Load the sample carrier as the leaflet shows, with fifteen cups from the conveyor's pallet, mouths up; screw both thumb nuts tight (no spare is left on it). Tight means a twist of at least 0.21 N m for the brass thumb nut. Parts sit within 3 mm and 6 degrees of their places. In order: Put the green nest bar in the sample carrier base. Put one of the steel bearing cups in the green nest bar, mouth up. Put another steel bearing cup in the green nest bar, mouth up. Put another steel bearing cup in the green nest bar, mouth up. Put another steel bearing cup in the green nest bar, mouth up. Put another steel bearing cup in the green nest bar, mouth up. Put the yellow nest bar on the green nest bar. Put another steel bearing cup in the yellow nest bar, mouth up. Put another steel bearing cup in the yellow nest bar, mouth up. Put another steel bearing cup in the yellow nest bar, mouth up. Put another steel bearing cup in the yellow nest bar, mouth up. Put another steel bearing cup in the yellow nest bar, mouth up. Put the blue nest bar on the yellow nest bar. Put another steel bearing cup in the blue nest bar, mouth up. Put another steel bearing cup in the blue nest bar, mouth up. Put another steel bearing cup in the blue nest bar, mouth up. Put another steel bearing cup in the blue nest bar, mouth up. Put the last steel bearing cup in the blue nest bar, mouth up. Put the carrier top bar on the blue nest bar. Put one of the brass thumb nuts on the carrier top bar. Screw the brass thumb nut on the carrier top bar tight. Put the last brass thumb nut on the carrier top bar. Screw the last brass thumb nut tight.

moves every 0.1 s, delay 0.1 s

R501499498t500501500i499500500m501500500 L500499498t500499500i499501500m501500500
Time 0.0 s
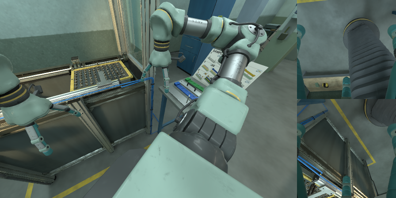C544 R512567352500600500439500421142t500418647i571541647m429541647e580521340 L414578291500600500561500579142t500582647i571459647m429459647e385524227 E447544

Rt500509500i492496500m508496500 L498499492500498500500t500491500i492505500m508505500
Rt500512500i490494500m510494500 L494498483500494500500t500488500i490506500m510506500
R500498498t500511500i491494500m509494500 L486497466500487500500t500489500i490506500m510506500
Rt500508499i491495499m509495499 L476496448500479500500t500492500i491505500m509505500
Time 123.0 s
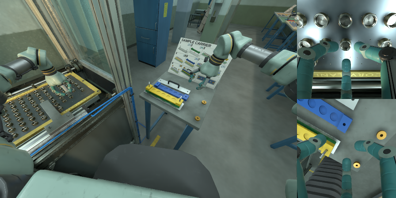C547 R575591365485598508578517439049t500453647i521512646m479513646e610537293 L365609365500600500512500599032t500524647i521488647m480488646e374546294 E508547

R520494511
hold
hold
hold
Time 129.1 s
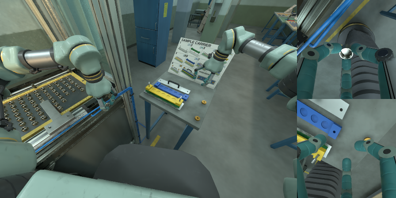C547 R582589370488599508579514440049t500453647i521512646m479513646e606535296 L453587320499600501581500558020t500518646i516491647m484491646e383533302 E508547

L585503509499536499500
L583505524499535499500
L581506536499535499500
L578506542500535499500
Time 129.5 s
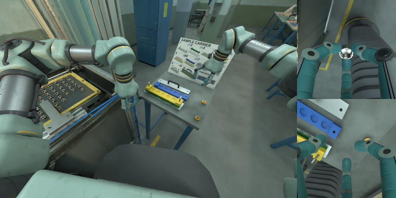C547 R582589370488599508579514440049t500453647i521512646m479513646e605535296 L480588323499600500598501522020t500518646i516491647m484491646e407530318 E508547

L574507549501535499500
L569507555501535499500
L562507563501534499500
L554507569501533499500
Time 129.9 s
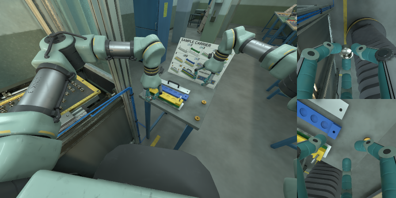C547 R582589369488599508579514440049t500453647i521512646m479513646e605535295 L504590339499600499599500483020t500518646i516491647m484491646e432529326 E508547

L539507571501531499500
L524507570501527499500
L504509569501522499500
L481514568502517499500
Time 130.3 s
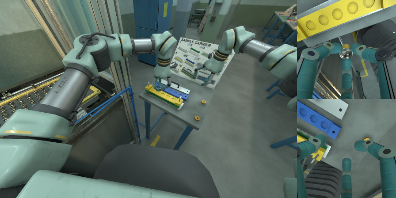C547 R582589369488599508579514440049t500453647i521512646m479513646e605535295 L517593361499600499587500452020t500518646i516491647m484491646e454530326 E508547

L469521558502512499500
L470530541
L479531523
L489525510
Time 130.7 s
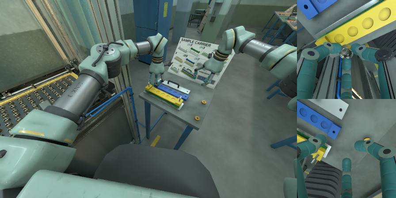C547 R581589369488599508579514440049t500453647i521512646m479513646e605535295 L510601379500600499580499441020t500518646i516491647m484491646e463536326 E508547

L494515503
hold
hold
hold
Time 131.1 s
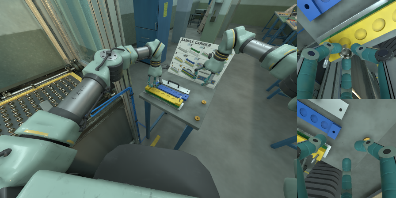C547 R582589369488599508579514440049t500453647i521512646m479513646e605535295 L509606381500600500580500440020t500518646i516491647m484491646e463541326 E508547

hold
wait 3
L498499497
L496499496
hold
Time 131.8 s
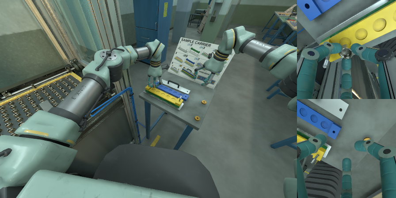C547 R582589369488599508579514440049t500453647i521512646m479513646e605535295 L509606381500600500580500440020t500518646i516491647m484491646e463541327 E508547

L496499497
hold
hold
hold
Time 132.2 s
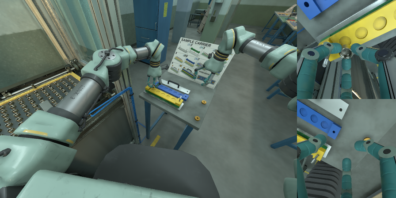C547 R582589369488599508579514440049t500453647i521512646m479513646e605535295 L508607381500600500580500440020t500518646i516491647m484491646e462541327 E508547

L498502498
L498505498t500494498m505503498
L499510499
L499513499
L499515499
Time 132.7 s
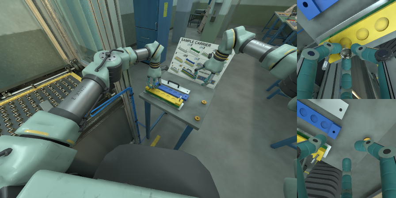C547 R582589369488599508579514440049t500453647i521512646m479513646e605535295 L508609381500600500580500440020t500517647i516491647m484491647e462542327 E508547

L499515499
L498513498
L498509498
L498505498
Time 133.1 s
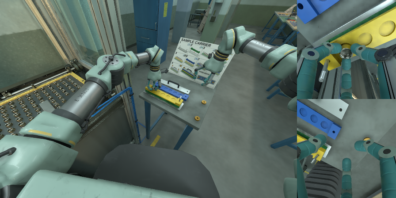C547 R582589369488599508579514440049t500453647i521512646m479513646e605535295 L508614382500600500580500440020t500517647i516491647m484491647e463546327 E508547

hold
hold
hold
Lt500496498i495504498m504503498
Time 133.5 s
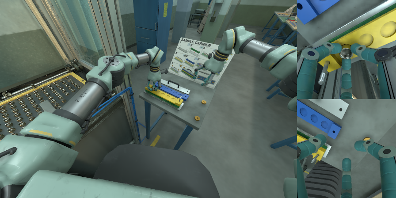C547 R582589369488599508579514440049t500453647i521512646m479513646e605535295 L508615382500600500580500440020t500517647i516491646m484491647e464546327 E508547

Lt500499499i498501499m502501499
Lt500501500i501500500m499500500
Lt500502500i502499500m498499500
L498500497t500503500i503498500m497498500
Lt500505500i504498500m496497500
Lt500506500i505497500m495497500
Lt500506501i505497501
